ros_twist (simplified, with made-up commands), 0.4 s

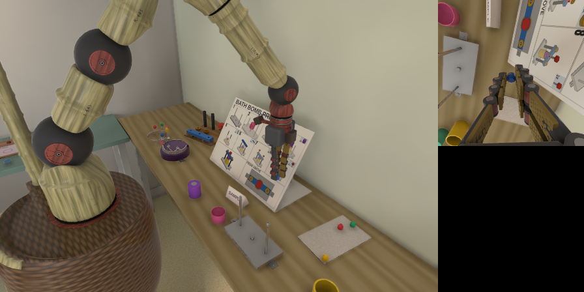R 541 -265 164, 1 -1 -100, 100 8 1, 16. Base. Camera -83 -667 687, 59 64 -50, 72 -69 -3

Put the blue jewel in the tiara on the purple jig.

twist: {linear: {x: -0.002, y: 0.243, z: 0.015}, angular: {x: 0.00, y: -0.01, z: 0.50}}
gripper: {position: 0.000}
cmd_vel: {linear: {x: 0.000, y: 0.000}, angular: {z: 0.000}}
